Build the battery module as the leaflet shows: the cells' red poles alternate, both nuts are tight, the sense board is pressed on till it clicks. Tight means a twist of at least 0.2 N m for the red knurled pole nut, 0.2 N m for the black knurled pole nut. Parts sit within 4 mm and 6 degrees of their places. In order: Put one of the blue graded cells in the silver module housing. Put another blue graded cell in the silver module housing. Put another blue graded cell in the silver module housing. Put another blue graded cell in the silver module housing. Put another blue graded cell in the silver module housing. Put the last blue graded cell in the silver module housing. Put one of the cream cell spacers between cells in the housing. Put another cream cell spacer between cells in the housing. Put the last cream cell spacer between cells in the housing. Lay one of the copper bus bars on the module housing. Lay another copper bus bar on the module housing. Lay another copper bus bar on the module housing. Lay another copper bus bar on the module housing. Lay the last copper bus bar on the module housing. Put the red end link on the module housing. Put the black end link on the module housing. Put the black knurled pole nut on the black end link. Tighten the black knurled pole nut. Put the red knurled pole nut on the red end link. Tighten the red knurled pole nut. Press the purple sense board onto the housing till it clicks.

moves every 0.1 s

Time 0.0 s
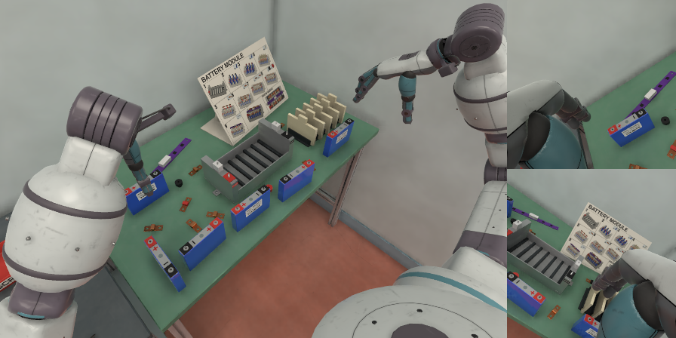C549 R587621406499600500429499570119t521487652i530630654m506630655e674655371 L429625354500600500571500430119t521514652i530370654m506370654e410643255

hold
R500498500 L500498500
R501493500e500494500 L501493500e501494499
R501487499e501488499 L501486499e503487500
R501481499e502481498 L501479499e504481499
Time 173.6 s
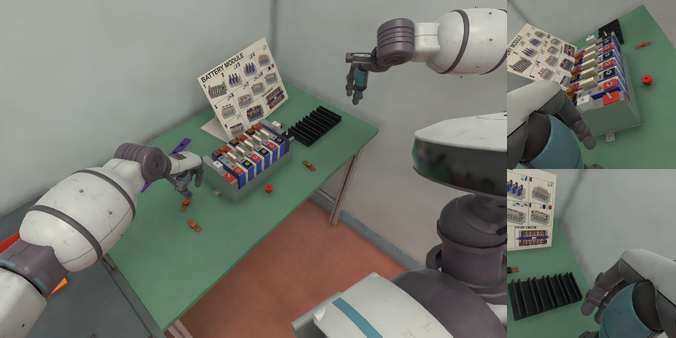C549 R581637444500600500507500600021t521537654i534579655m509579655e693583399 L452676377499600501454500411011t521464653i523420655m509446593e410602248

L487549477499514499500
L491549485499509499500e500517498
L496542492499505499500e499510502
L499530497
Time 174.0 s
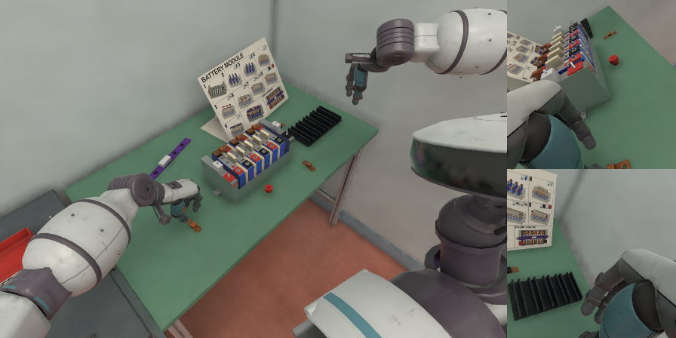C549 R580637445500600500507500600021t521537654i534579655m509579655e693584399 L448696370501600500441500419011t521464653i523420655m509446593e410609245

L500516499
L500505500
hold
hold
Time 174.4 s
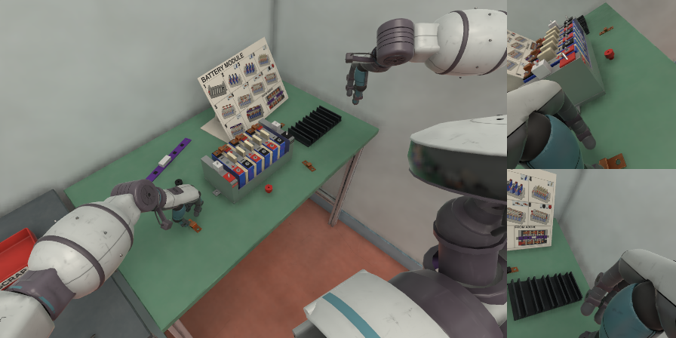C549 R581637444500600500507500600021t521537654i534579655m509579655e693584399 L448700370501600500441500419011t521464653i523420655m509446593e410610246

L500510500t500502500i500498500
L500520500t500503500i500497500
L499524499
L499519499
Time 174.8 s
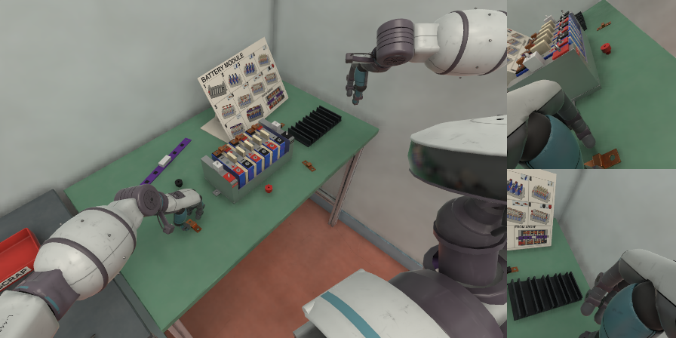C549 R581637445500600500507500600021t521537654i534579655m509579655e693584399 L448706370501600499441500419014t521466653i523417655m509446593e410612247

L499510500501500501500
L500503500
hold
hold
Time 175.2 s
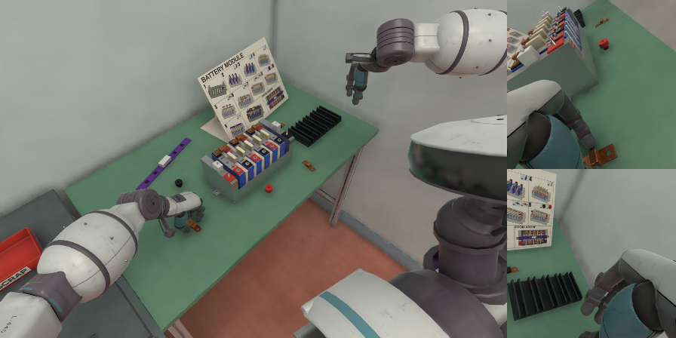C549 R581637445500600500507500600021t521537654i534579655m509579655e693584399 L448708370500600500441500419015t521467653i523417655m509446593e410613247

Lt500498500i500501500
Lt500495500i500505500
hold
Lt500496500i500505500
Lt500497500i501505500
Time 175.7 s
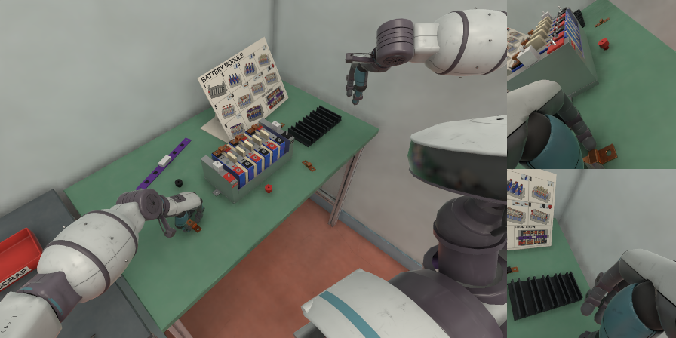C549 R581637445500600500507500600021t521537654i534579655m509579655e693584399 L448708370500600500441500419008t521462653i523421655m509446593e410613247

Lt500497500i501505500
Lt500499500i500501500
Lt500496499i500505498m500500499
Lt501491497i502511496m500500496
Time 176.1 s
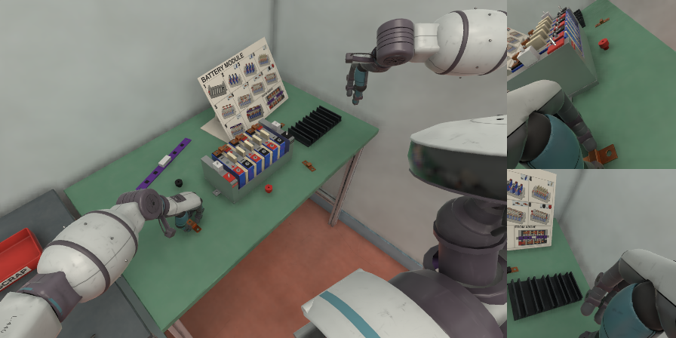C549 R581637445500600500507500600021t521537654i534579655m509579655e693584399 L448708370500600500441500419005t522460653i524424655m509446592e410613247

L500501500t501487496i502514495
Li502513496m500500496
Lm500500496
Lm500500496
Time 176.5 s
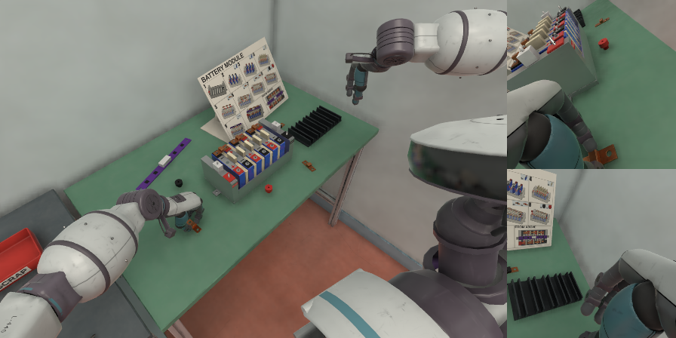C549 R581637445500600500507500600021t521537654i534579655m509579655e693584399 L448709370500600500441500419004t521460653i524425654m509446586e410613247

Lm500500496
hold
L500499500m500500496
L500493500
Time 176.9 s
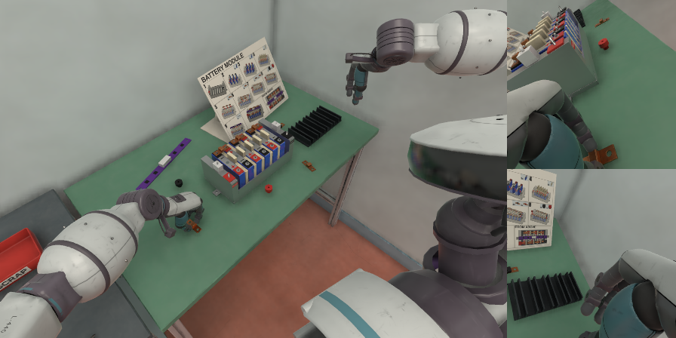C549 R581637445500600500507500600021t521537654i534579655m509579655e693584399 L448708370500600500441500419004t521460653i524425654m509445582e410613247

L500486500m500500496e500492497
L500482500
L500482500m500499498
L501489500
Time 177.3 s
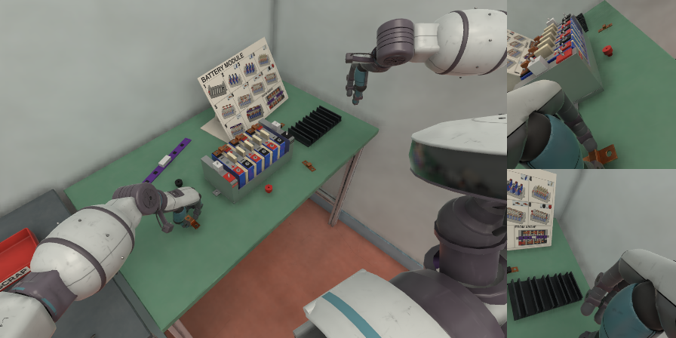C549 R581637445500600500507500600021t521537654i534579655m509579655e693584399 L448701370500600500441500419005t521460653i524425654m509445579e410611246

hold
hold
hold
L501487501500501500500
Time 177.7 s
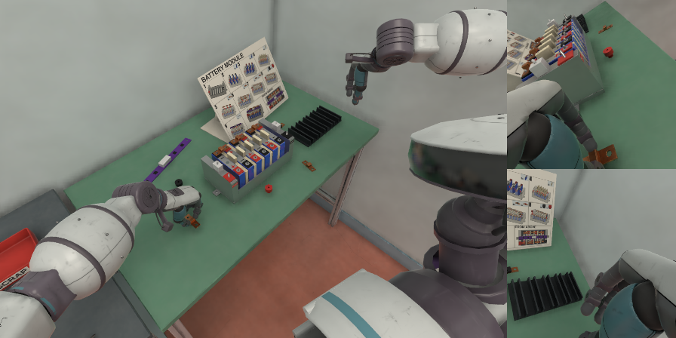C549 R581637445500600500507500600021t521537654i534579655m509579655e693584399 L448701370500600500441500419005t521460653i524425654m509444578e410610246

L503473502500503500500
L508459508500508500500
L515454514499514500500e499486518
L523455522499521500500e499485534
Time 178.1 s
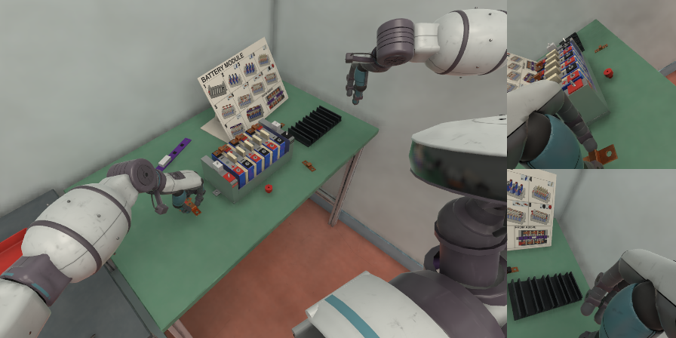C549 R581636444500600500507500600021t521537654i534579655m509579655e693584399 L452684374500600500430500429005t521460653i524425654m509444578e410607248

L529462528499527500500e501488550
L533472531499530500500e503494558
L534477533499531500500e507494564
L534482531499531500500e511496567
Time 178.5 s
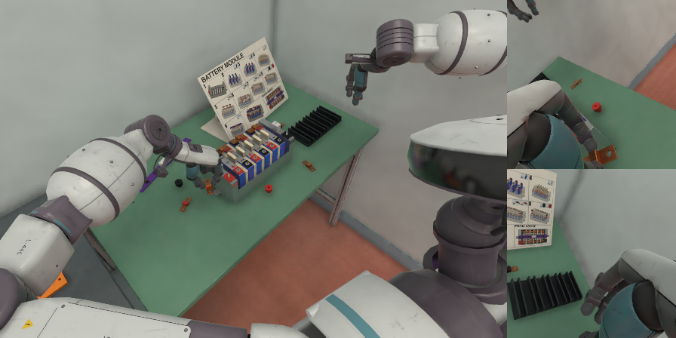C549 R581637445500600500507500600021t521537654i534579655m509579655e693584399 L465673386500600500407500464005t521460653i524425654m509444578e411604270

L534480533500532500500e515495567
L534483531499531500500e519496567
L534482532499531500500e523497566
L534481532500531500500t503487497i502512497e528494567
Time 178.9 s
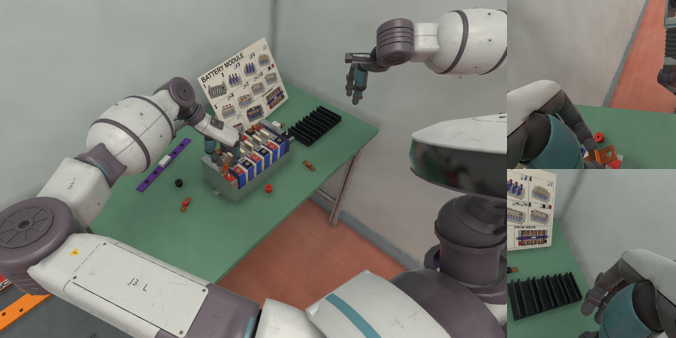C549 R581637445500600500507500600021t521537654i534579655m509579655e693584399 L479665399500600500400500509005t521460653i524425654m509444578e418602297

L534484531500531500500e532493565
L534488531500531501500
L533498530500530501500
L528518526499526501500e537509552
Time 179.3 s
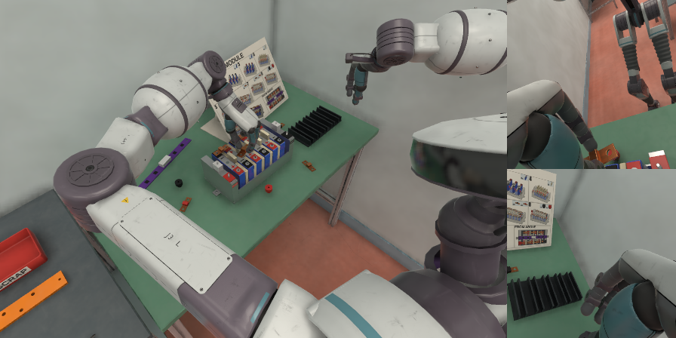C549 R581637445500600500507500600021t521537654i534579655m509579655e693584399 L493662412501600501414501550004t523459653i524424655m509444578e432601323

L521534520499519501500e530514539
L512537511500511501500e518516522
L504528504e507513508
L499514500
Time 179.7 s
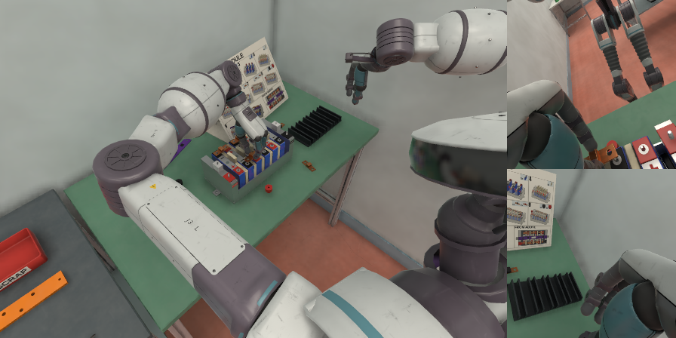C549 R581637445500600500507500600021t521537654i534579655m509579655e693584399 L497675416501600500421501562004t523459653i524424655m509444578e441607334

hold
L500500500
hold
Lt501488496i502513496
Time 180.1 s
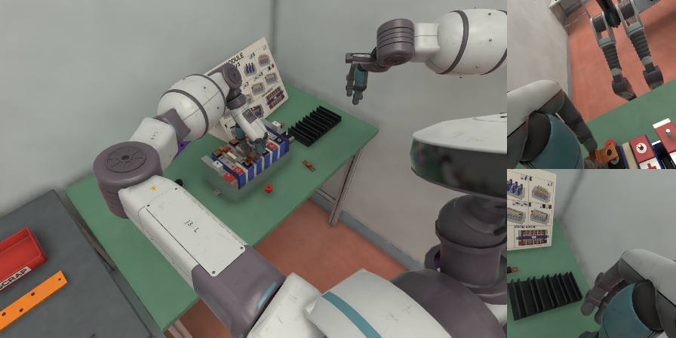C549 R581637445500600500507500600021t521537654i534579655m509579655e693584399 L497676416500600500421500562004t523459653i524424655m509444578e441608334

hold
L499500500500502500500
L499502500500505501500
L500504501500505501500
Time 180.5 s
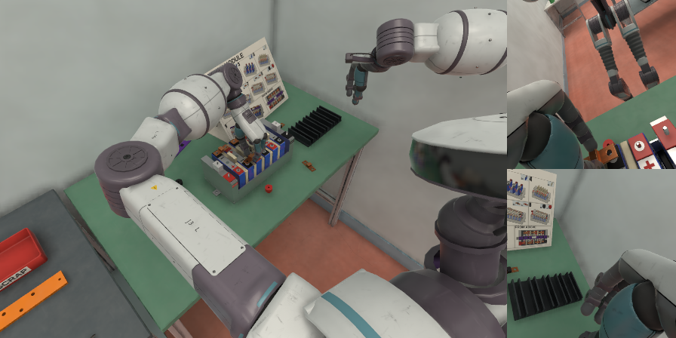C549 R581637444500600500507500600021t521537654i534579655m509579655e693584399 L497676416500600500424500565004t522459653i524424655m509444578e442608335

L500506501500503500500
L499507500
L499508500
L500506500
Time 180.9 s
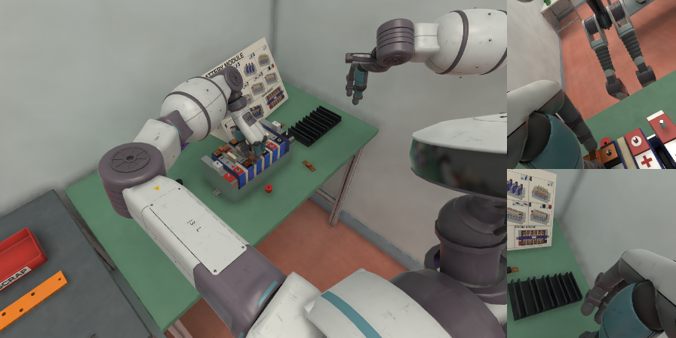C549 R581637444500600500507500600021t521537654i534579655m509579655e693584399 L496679416500600500425500566004t522459653i524424655m509444578e442609335

hold
hold
Lt500491497i501510497
L501500499t500497499i500503499
Lt500501500i500499500
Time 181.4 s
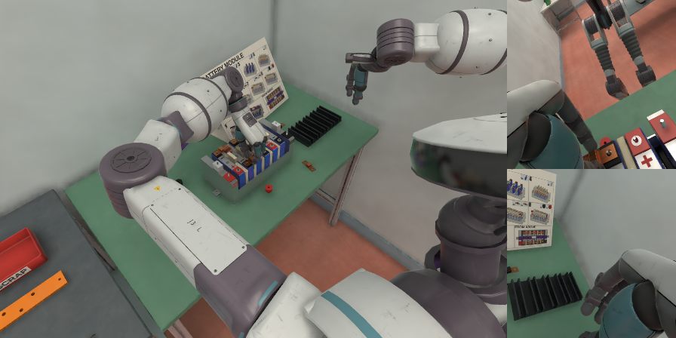C549 R581637445500600500507500600021t521537654i534579655m509579655e693584399 L497679416500600500425500566005t522460653i524425655m509444578e442610335

hold
Li500499500
Lt500501500i500499500
Li500498500
Lt500501500
hold
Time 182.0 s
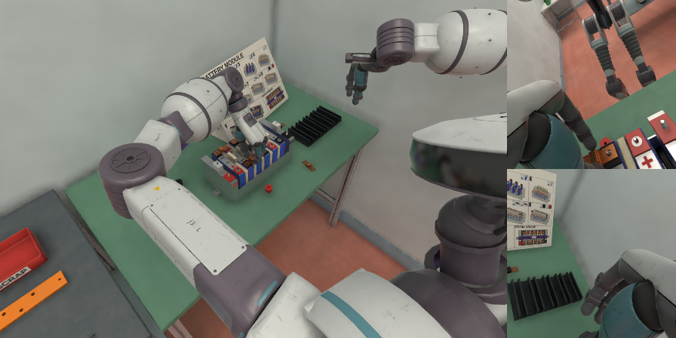C549 R581637445500600500507500600021t521537654i534579655m509579655e693584399 L497679416500600500425500566009t522463653i524421655m509444578e442610335

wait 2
Rt500494501i500507502m500496497
Rt499479502i497524503m499482482
Rt500466501i494536501m499478462 Lt501501500
Rt500458497i492537497m499483451
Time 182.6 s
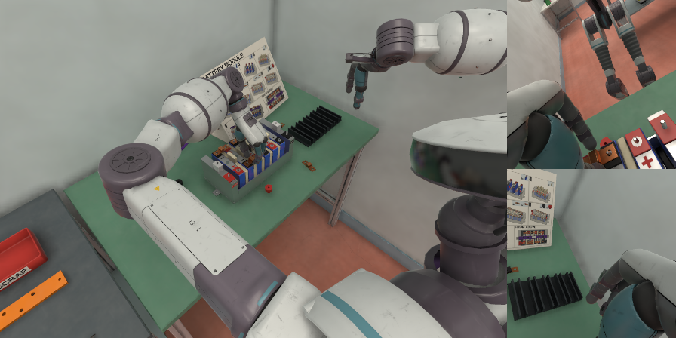C549 R581637445500600500507500600053t521510656i530610658m507557624e693584399 L497679416500600500425500566010t522463653i524421655m509444578e442610335

Rt501470496i493526495m501493464
Rt500483497i493513496
Ri496504498m501499493
Rm500501495
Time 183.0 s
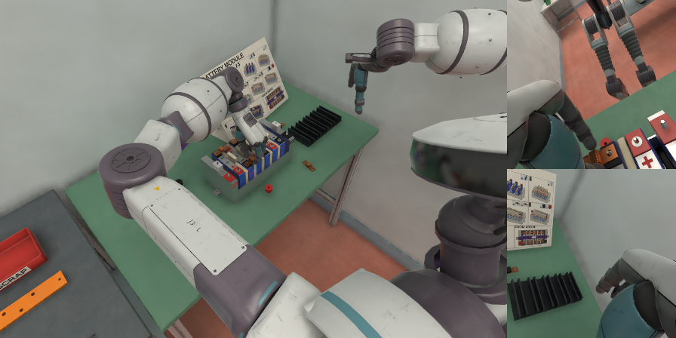C549 R581637445500600500507500600084t521487652i522628653m508553596e693584399 L497679416500600500425500566010t523463653i524421655m509444578e442610335

R499501500500499500500t500506501i499498500m500501496 L500498500
R497506499500493500500t500509501i499495501 L499488499
R494513498500486500500t500511501i500492502 L497477497500497500500t499500500m500501503e494485493
R491521497500479500500t500510500i500490501 L491472491500487500500i500499500m500500507
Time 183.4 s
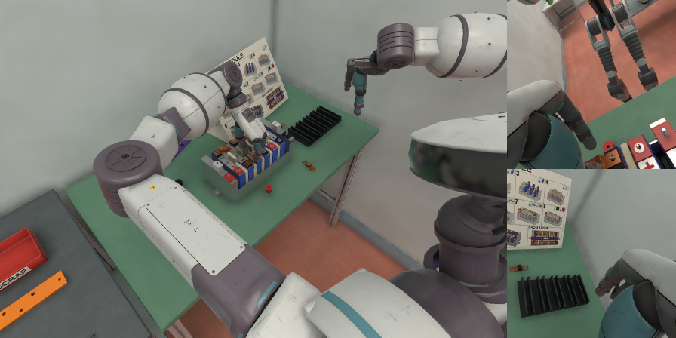C549 R579640444501600500494500600070t521497653i521622654m508554593e694586398 L496673415500600500423499564010t522463653i524421655m509445580e441607334

R488527495500474501500t500510500i500490500 L484474484500477500500m500500507
R486530495500471501500t500511500i500490500 L478479480500471500500m500500505e466489455
R485530494500469501500t500511500i500490500 L476482479500469499500e466489450
R486530495500469501500t500511500i500490500 L477483479500469499500m500500503e468490447
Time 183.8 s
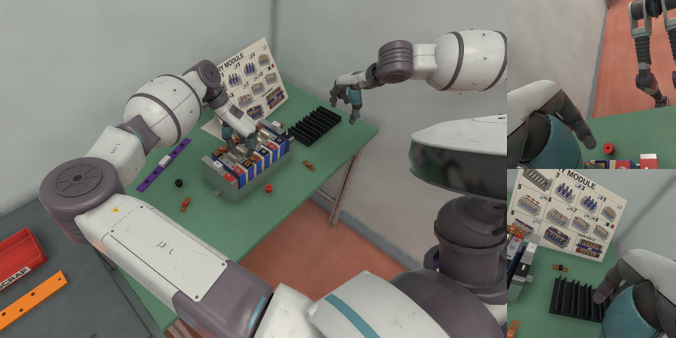C549 R573652442501600501454500589049t521511653i521607655m508554593e698592396 L487664407499600500404499527010t522463653i524420655m509445587e429602318

R487530496499469502500t500511500i500490500 L478484479500469499500i499500500e471490446
R487530496499469502500t500510500i500490500 L479484479501469499500m500500503e474489445
R486530496499469502500t500509500i500489500 L478485479500469499500m500500503
R486531496499470501500t500509500i501489500 L477484479500470499500
